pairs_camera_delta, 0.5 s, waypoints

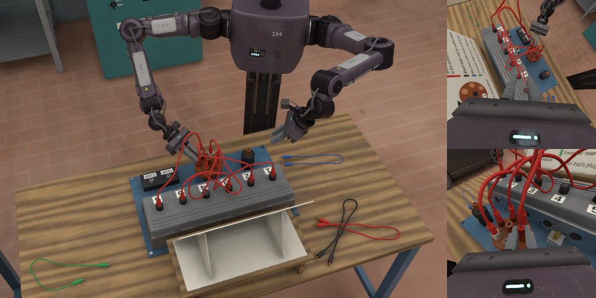R -105 33 1907, 74 67 8, -53 65 -55, 14. L 171 -40 1604, -59 41 70, 23 -75 62, 23. Base. Camera 1590, 1 -65 -76

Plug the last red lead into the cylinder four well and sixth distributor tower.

R: position x=-6 y=-5 z=+0 grip=+15 | L: position x=+32 y=+35 z=+23 rotation rx=+16.5 ry=-12.9 rz=-17.5 | base forward=+0 left=+0 turn_left=+0.0
